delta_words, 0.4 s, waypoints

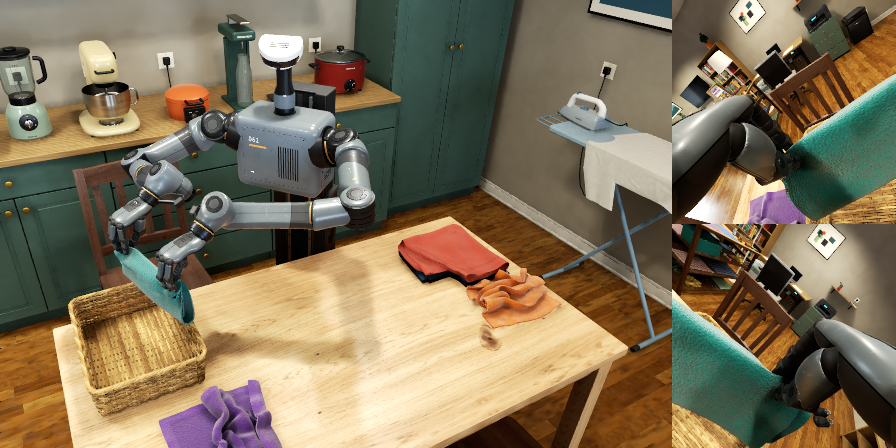R -537 867 1244, -19 97 -18, -67 -26 -70, 6, tips 10 29 123, 24 50 125, 6 53 127, -13 49 122. L -386 866 1101, -18 96 -20, 67 27 69, 4, tips 22 -31 124, 24 -52 125, 6 -50 125, -13 -48 121. Base. Camera 1915, 2 53 85, 100 -3 0

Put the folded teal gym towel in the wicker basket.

R right 22 down 29 away 20 cw 16 close 6t512536486i498478489m500485492r501494497 L left 23 down 29 near 17 cw 16 close 4t499465485i498523488m500511494r500500500 B500500500
